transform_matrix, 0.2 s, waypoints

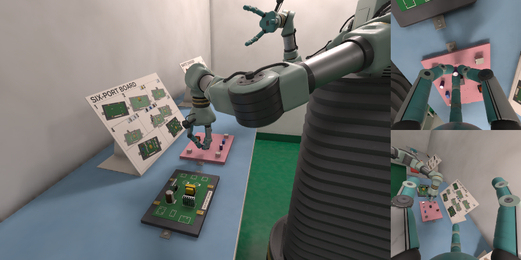R 445 -148 440, 43 90 -7, 90 -43 -6, 142, tips 0 -82 147, 71 41 147, -71 41 147. L 524 247 57, 0 0 -100, 93 38 0, 8, tips 0 12 146, 11 -6 146, -10 -5 146. Base. Camera 242 839 420, 42 -80 -42, -90 -44 -6
right matrix: 0.087 0.899 0.430 0.445 0.037 -0.434 0.900 -0.148 0.996 -0.062 -0.071 0.440; gripper: 0.142; thumb: 0.000 -0.082 0.147; index: 0.071 0.041 0.147; middle: -0.071 0.041 0.147
left matrix: -0.377 0.926 0.003 0.524 0.926 0.377 -0.002 0.247 -0.004 0.002 -1.000 0.057; gripper: 0.008; thumb: 0.000 0.012 0.146; index: 0.011 -0.006 0.146; middle: -0.010 -0.005 0.146
base: 0.000 0.000 0.000

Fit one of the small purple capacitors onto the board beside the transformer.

right matrix: 0.087 0.899 0.430 0.445 0.039 -0.434 0.900 -0.148 0.995 -0.061 -0.073 0.440
left matrix: -0.377 0.926 0.002 0.516 0.926 0.377 -0.002 0.273 -0.003 0.002 -1.000 0.077; gripper: 0.000; thumb: 0.000 0.007 0.144; index: 0.005 -0.003 0.143; middle: -0.003 -0.002 0.142
